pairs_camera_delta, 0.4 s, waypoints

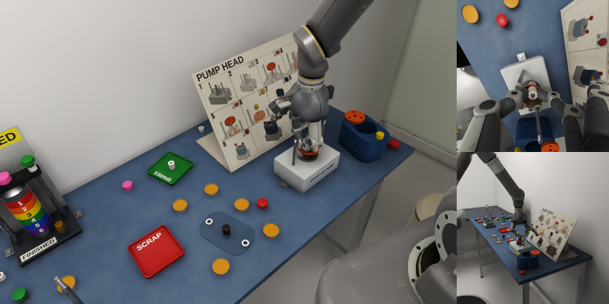R 197 -32 878, 5 71 70, -32 -65 69, 13, tips 0 -20 175, 30 112 167, 0 16 177, -30 116 164. Base. Camera 703, -7 -73 -68

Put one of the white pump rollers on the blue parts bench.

position x=-2 y=-23 z=-21 grip=-13 thumb thumb_x=+0 thumb_y=+15 thumb_z=-7 index index_x=+0 index_y=-4 index_z=+2 middle middle_x=+0 middle_y=-24 middle_z=-11 ring ring_x=+0 ring_y=-13 ring_z=+9 | base forward=+0 left=+0 turn_left=+0.0
